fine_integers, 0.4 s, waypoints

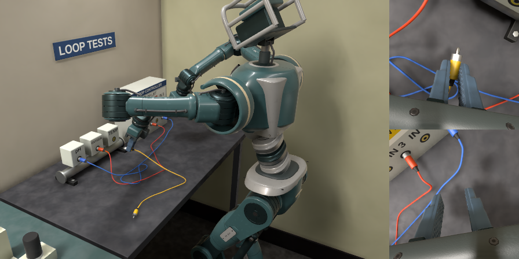R 517 -115 933, 39 -10 -91, -27 -96 -1, 30. L 475 233 891, 36 15 -92, 37 -93 0, 12. Base. Camera -452 1035 1524, 54 -73 -42, -80 -60 2
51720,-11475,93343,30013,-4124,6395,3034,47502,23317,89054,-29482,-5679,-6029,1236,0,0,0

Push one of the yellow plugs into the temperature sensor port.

51708,-11478,93286,30014,-4125,6380,3034,52637,19855,89429,-30431,-2231,-6169,8,15,4,3
